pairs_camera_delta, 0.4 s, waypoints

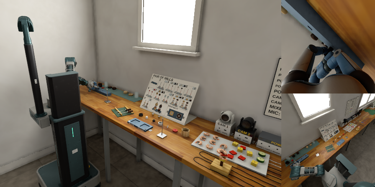R -525 -75 2177, 61 26 75, -71 -25 66, 9, tips 0 -13 157, -23 0 98, 0 14 157, 14 0 132. Base. Camera 1558, 2 -94 -33

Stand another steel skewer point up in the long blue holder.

position x=+0 y=+3 z=+1 rotation rx=-0.3 ry=-0.2 rz=+0.2 grip=-9 thumb thumb_x=+0 thumb_y=+4 thumb_z=-2 index index_x=-1 index_y=+0 index_z=+1 middle middle_x=+0 middle_y=-7 middle_z=-4 ring ring_x=+3 ring_y=+0 ring_z=-2 | base forward=+0 left=+0 turn_left=+0.0
